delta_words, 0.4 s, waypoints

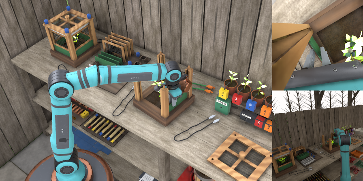R 85 1343 1309, 0 100 0, -47 0 88, 20. Base. Camera 2298, -6 69 73, 100 9 0

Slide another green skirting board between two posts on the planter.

R left 8 up 127 away 10 cw 1 B500500500
